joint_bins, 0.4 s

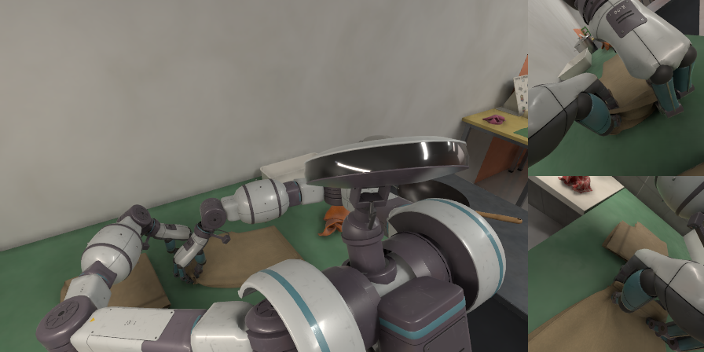R joints 101 19 -92 93 82 -53 -16, 645 176 21, 1 -10 -99, 3 99 -10, 1, tips 20 51 150, 30 72 153, 6 74 152. L joints 88 44 -71 79 112 -66 -71, 761 171 21, -1 -13 -99, 4 99 -13, 0, tips 22 -53 150, 29 -73 153, 6 -71 153. Torso joints 440. Base. Camera -189 421 962, 72 -45 -53, -52 -86 3

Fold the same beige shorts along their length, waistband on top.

129 128 127 129 127 127 129 0 128 129 127 128 127 128 129 127 127 127 127 129 127 130 127 127 0 127 127 127 128 128 128 127 130 128 128 128 128 128
